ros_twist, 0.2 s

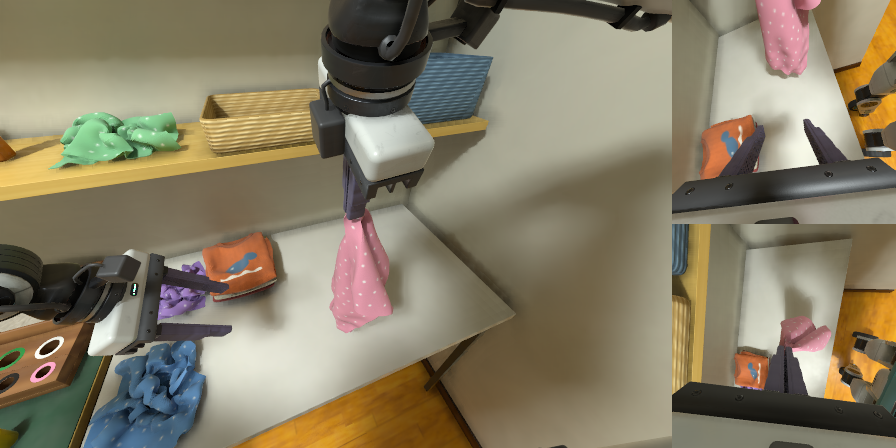R 400 -96 1190, 36 -8 -93, -93 -13 -35, 3. L 414 149 983, 25 -52 -81, -97 -14 -21, 72. Base. Head -12 40. Camera 153 -18 1377, 75 -16 -64, -21 -98 0

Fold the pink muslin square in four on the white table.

right_twist: {linear: {x: 0.000, y: 0.000, z: 0.000}, angular: {x: 0.00, y: 0.00, z: 0.00}}
right_gripper: {position: 0.005}
left_twist: {linear: {x: 0.000, y: 0.000, z: 0.000}, angular: {x: 0.00, y: 0.00, z: 0.00}}
left_gripper: {position: 0.072}
cmd_vel: {linear: {x: 0.000, y: 0.000}, angular: {z: 0.00}}
head: {pan: 0.00, tilt: 0.00}
